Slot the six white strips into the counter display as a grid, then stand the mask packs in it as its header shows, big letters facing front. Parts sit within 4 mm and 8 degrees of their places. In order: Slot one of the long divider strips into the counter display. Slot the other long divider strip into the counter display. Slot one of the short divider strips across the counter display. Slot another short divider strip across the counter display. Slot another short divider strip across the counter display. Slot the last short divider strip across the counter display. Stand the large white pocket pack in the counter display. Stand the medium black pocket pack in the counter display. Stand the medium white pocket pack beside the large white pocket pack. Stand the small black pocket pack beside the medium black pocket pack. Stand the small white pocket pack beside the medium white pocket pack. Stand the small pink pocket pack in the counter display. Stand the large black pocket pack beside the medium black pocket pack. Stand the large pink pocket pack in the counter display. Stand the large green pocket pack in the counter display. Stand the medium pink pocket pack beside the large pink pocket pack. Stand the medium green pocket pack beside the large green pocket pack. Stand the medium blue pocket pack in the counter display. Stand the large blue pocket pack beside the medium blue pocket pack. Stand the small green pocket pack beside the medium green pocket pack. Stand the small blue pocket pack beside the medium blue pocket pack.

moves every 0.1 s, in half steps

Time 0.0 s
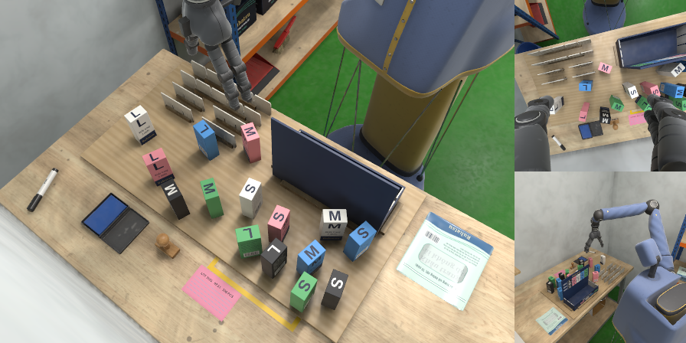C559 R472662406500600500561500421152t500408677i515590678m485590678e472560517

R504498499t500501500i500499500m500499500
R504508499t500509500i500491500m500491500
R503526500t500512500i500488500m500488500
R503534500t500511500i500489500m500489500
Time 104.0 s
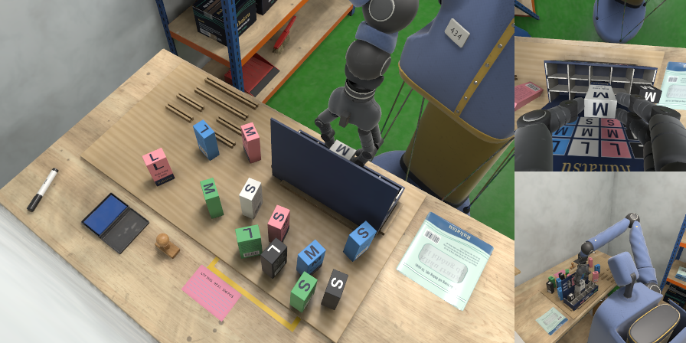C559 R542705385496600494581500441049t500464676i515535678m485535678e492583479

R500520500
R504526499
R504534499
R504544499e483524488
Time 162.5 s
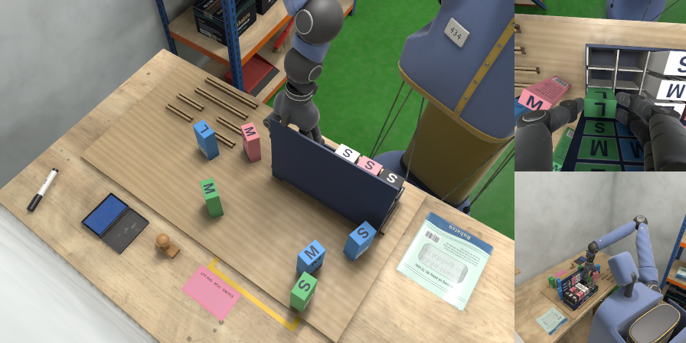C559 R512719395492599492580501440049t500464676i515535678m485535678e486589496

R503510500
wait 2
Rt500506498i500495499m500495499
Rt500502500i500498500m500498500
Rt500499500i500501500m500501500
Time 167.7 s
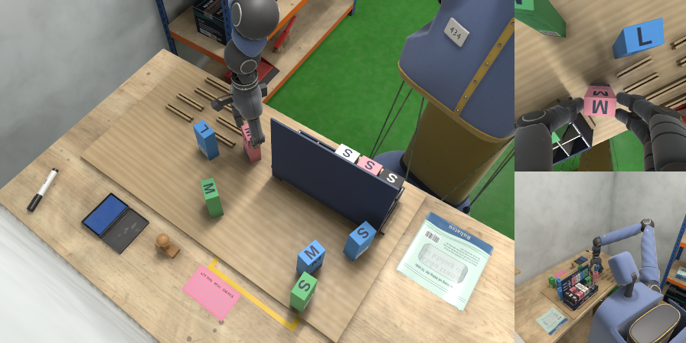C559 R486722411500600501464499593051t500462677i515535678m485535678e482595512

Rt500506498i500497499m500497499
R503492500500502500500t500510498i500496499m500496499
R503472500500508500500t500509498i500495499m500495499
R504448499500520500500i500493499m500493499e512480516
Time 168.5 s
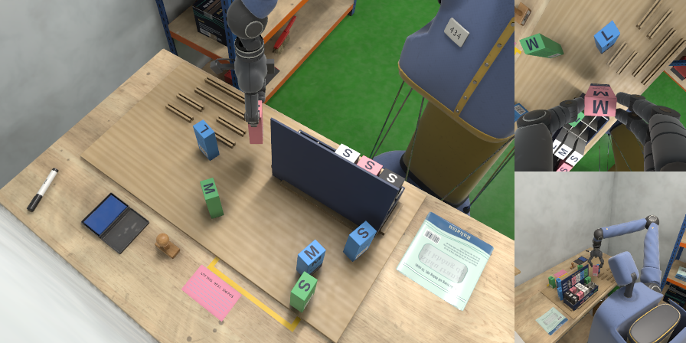C559 R491696411500600500509500600049t500464676i515535678m485535678e489585518

R554418494502566499500e521470504
R562432492502566499500e523470500
R569444487502564499500e537452492
R573454484502564499500e535456486
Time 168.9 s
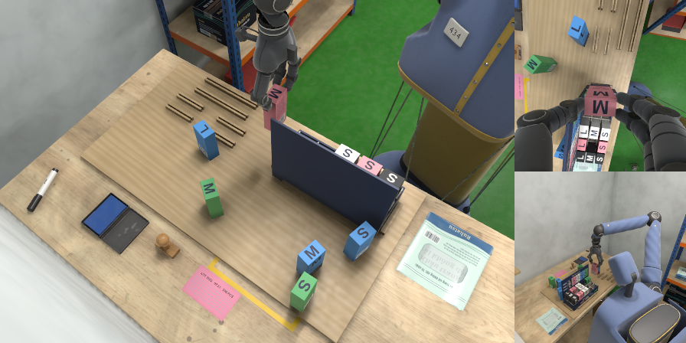C559 R505683409500600500556500583049t500464676i515535678m485535678e496576518

R578466480502564499500e518476481
R577478476500564500500e506490475
R575486470499566498500e500494467
R577492466500566497500e498496458
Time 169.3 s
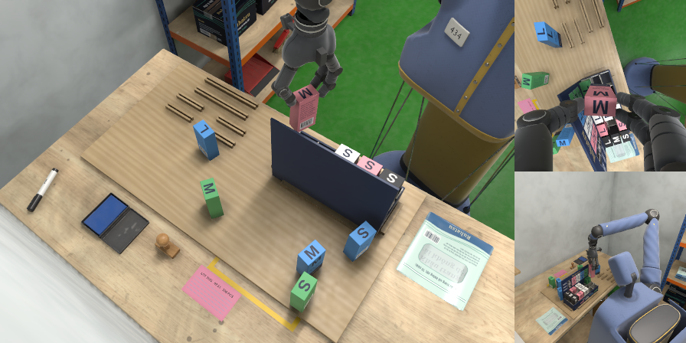C559 R521678404500600500589500545049t500464676i515535678m485535678e500571511

R576500461500564497500e498500448
R577506456500564497500e498502441
R575510450499566498500e497506434
R573516444500566500500e495510425
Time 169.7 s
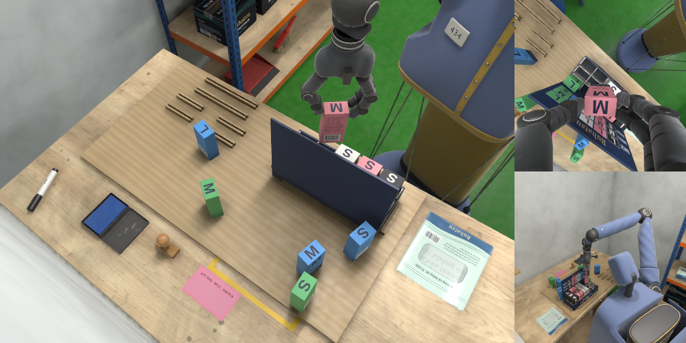C559 R537680394500600500600500496049t500464676i515535678m485535678e500569497

R572526436499564498500e497514414
R569534429499564498500e498518406
R561542428499558498500e498526403
R550550434499548498500e496532410
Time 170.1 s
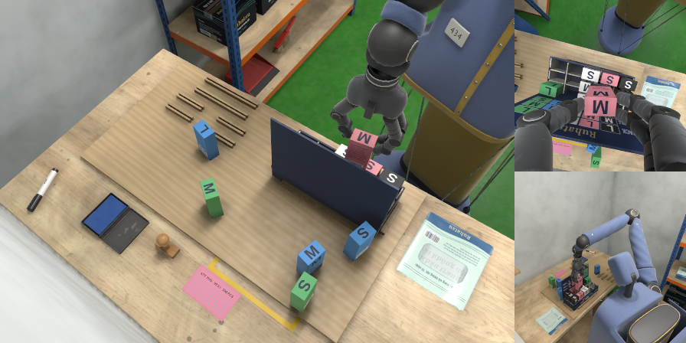C559 R551689378500600501588500452049t500464676i515535678m485535678e502572475

R531560458497534500500
R513566485497520500500
R502554499
R500534500500502500500
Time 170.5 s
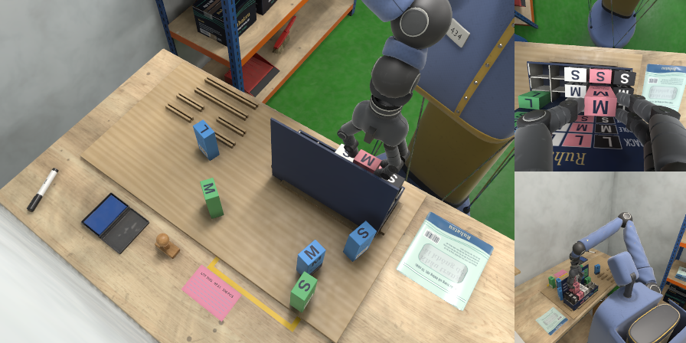C559 R553702375500600500581500441049t500464676i515535678m485535678e499580464

R503514500
hold
hold
hold
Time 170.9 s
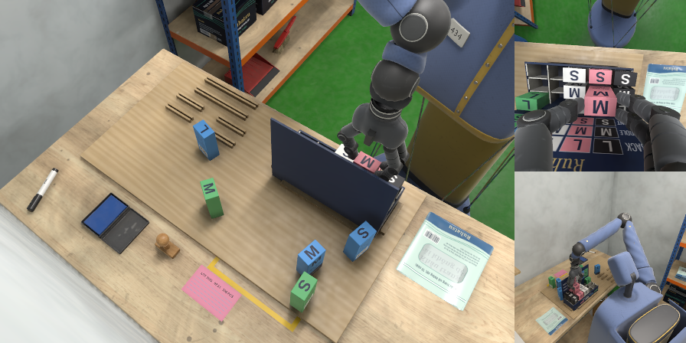C559 R554703375500600500581500441049t500464676i515535678m485535678e498581463

hold
hold
R500506500499500498500
R500514503498500497500
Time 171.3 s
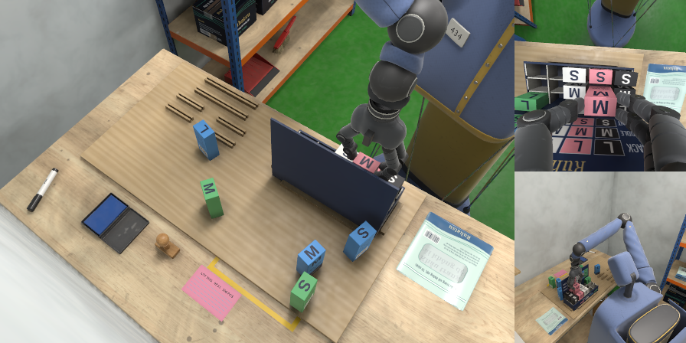C559 R553704375501600500581499441049t500464676i515535678m485535678e497582463

R500520503e488514504
R503524500
R504532499
R504540499
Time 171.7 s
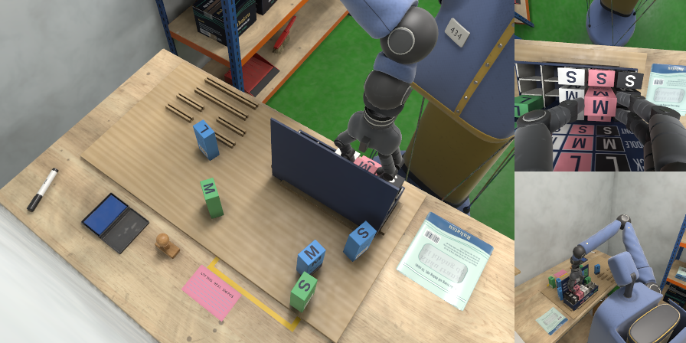C559 R553711375502600499581498441049t500464676i515535678m485535678e495585462

R503538500
R503528500
R503514500
hold
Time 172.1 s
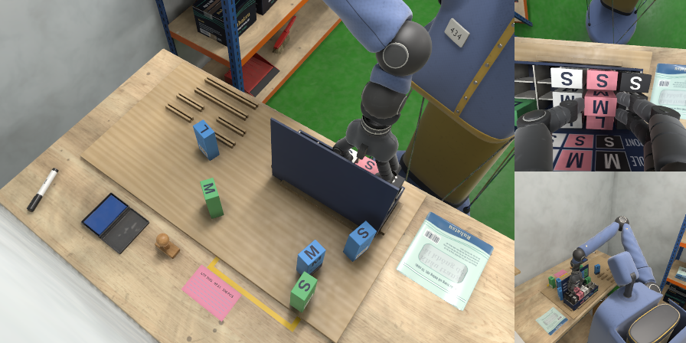C559 R553716375502600499581498441049t500464676i515535678m485535678e493589459

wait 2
Rt500506499i500495499m500495499
Rt500502500i500498500m500498500
Rt500499500i500501500m500501500
Rt500498500i500502500m500502500
R502498499t500497500i500503500m500503500
Rt500496500i500504500m500504500
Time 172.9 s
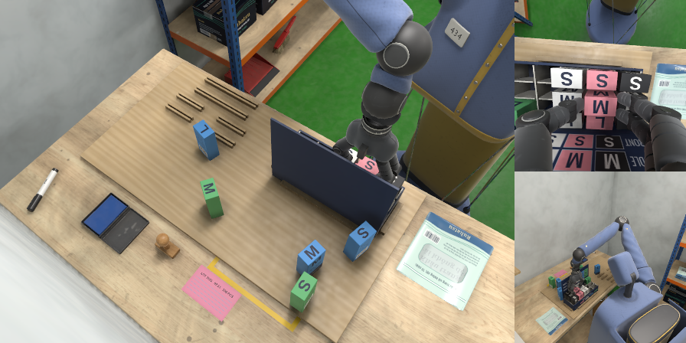C559 R553716375502600499581498441053t500462677i515538679m485538678e493589459

Rt500495500i500504500
Rt500495500
Rt500496500
Rt500497500
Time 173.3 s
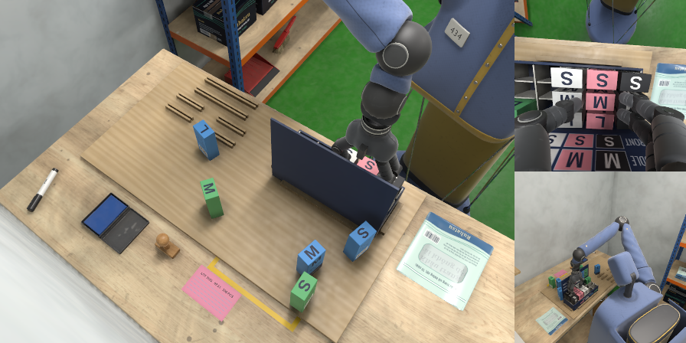C559 R553716375502600499581498441062t500457676i515541678m485541678e493590459

hold
R504496499
R504492499500498500500
R503476500500494500500t500501501e507484512
R503452500500486500500t500499501i500502500m500503500
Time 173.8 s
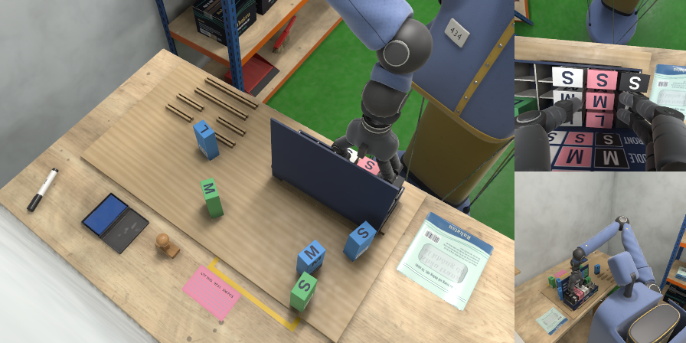C559 R553714375502600499582498443063t500456677i515541678m485541678e494588460

R504420499500472500500t500499500
R502394499500460500500e531442540
R493382498501450502500e540432548
R481380495501444502500e541436547
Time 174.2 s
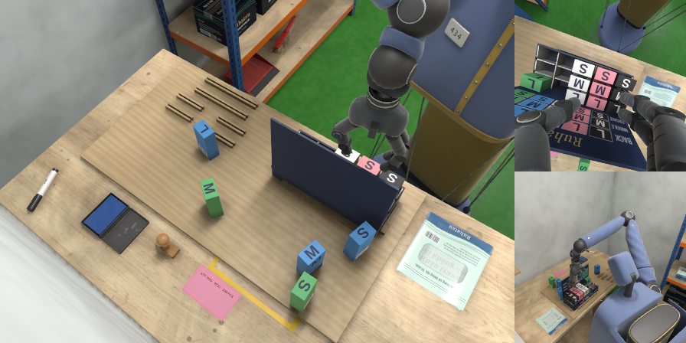C559 R552693375502600499595498469066t500455677i515543678m485543678e501575469

R459392493501440502500e536446546
R439408489501438502500e532454541
R421434490500436500500e524468532
R410458489501436502500e519476521
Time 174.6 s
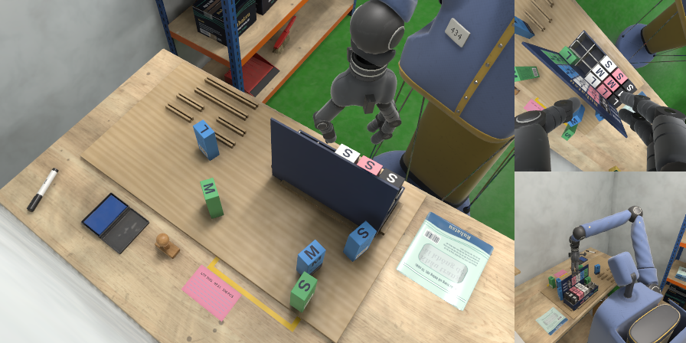C559 R539673373502600500599498516066t500455677i515543678m485543678e508564479

R406482489500436503500e513486510
R406500489500436503500e505494504
R405516492500436503500e499502498
R407526494500436503500e495506494
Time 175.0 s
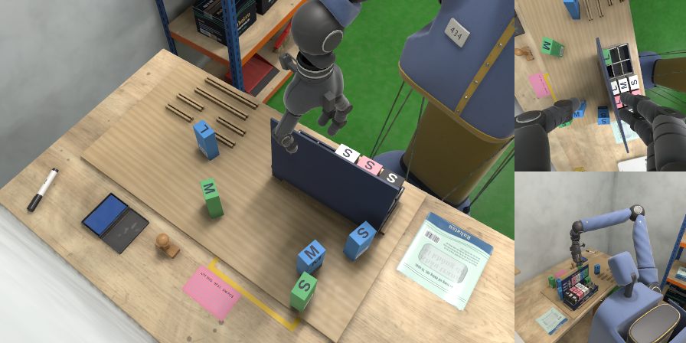C559 R517672371502600501579498561066t500455677i515543678m485543678e510562480

R410534494498436504500e491510489
R411542496498436504500e489512486
R411550496498436504500e472532484
R409556497498436504500e452552487
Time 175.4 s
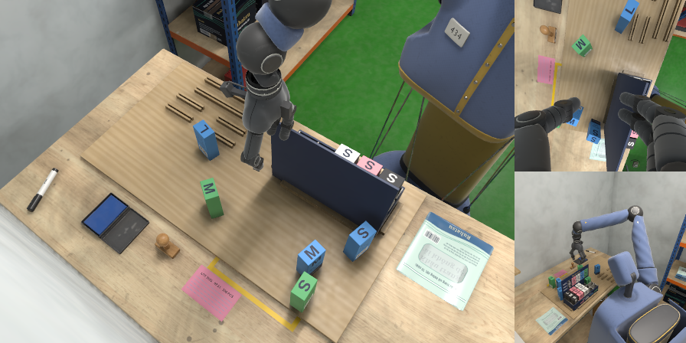C559 R496681370501600501541499591066t500455677i515543678m485543678e507566478

R408564498500436503500e439568487
R408572498500438503500e438576485
R410580499500442503500e445574484
R417580501500448503500e449572486
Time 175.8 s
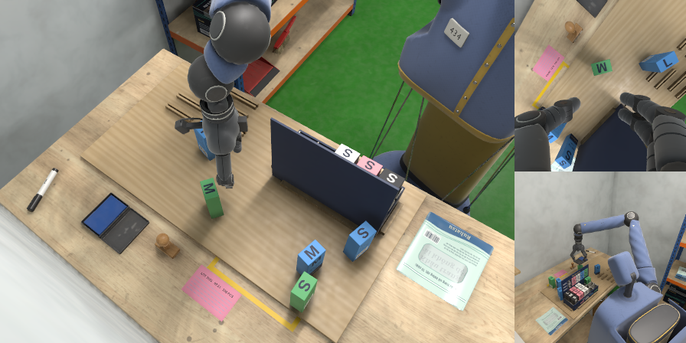C559 R475696369501600501494499600066t500455677i515543678m485543678e495580475

R434574500500458503500e453570488
R453566501500470503500e466556489
R473550501500482503500
R487530500498490501500
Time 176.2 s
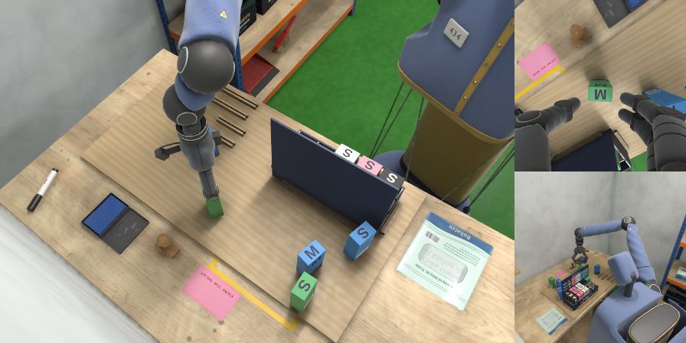C559 R463711370501600501470499595066t500455677i515543678m485543678e488591473

R497514500498494501500
R503504500
hold
hold
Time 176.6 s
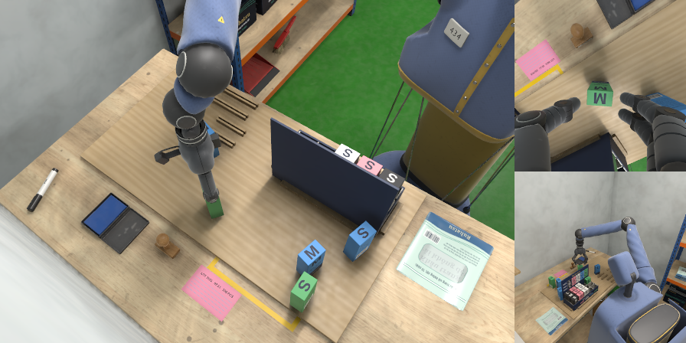C559 R462713370500600500467500595066t500455677i515543678m485543678e487592473

R503518498501502502500e482532496
R503540498t500504500i500495500m500496500e469554496
R500542500500502500500t500505500m500495500
R502530499t500505500i500495500m500495500
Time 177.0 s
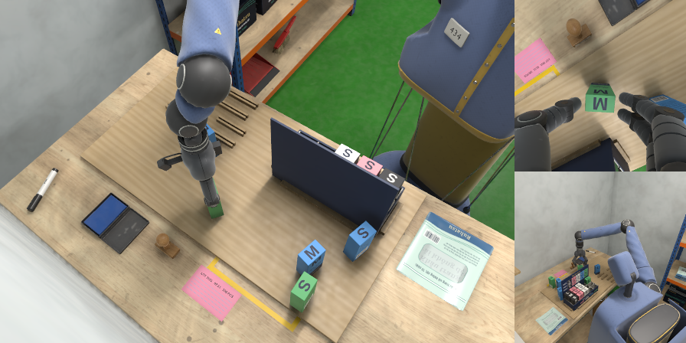C559 R462720369500600500469500595061t500457677i515540678m485541678e483599473

R506514501t500505500i500494500m500495500
Rt500505500i500494500m500495500
Rt500505500i500494500m500494500
Rt500501500i500499500m500494500
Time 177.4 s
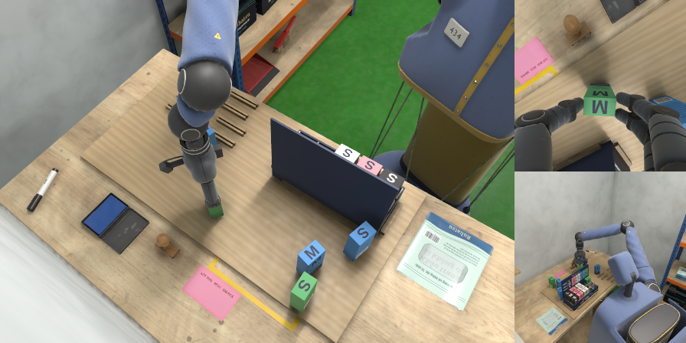C559 R462722369500600500469500595051t500462677i515535679m485535679e482600473

R502498499t500502499i500498499m500499499
Rt500505499i500496499m500498499
R503494500500502500500t500509498i500493498m500496498
R503476508500508500500t500509498m500494499
